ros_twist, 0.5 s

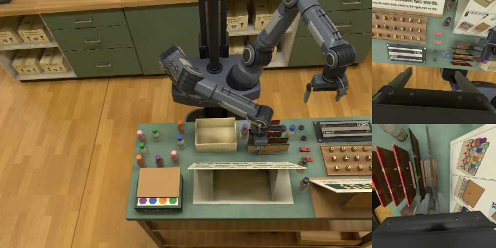R 458 177 71, 0 0 -100, 100 0 0, 19. L 382 413 290, 0 0 -100, 0 -100 0, 110. Base. Camera 1120 -7 1255, -55 -10 -83, -2 99 -10

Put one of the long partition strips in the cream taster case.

right_twist: {linear: {x: 0.000, y: 0.000, z: -0.014}, angular: {x: 0.01, y: -0.01, z: 0.00}}
right_gripper: {position: 0.000}
left_twist: {linear: {x: 0.000, y: 0.000, z: 0.000}, angular: {x: 0.00, y: 0.00, z: 0.00}}
left_gripper: {position: 0.110}
cmd_vel: {linear: {x: 0.000, y: 0.000}, angular: {z: 0.000}}
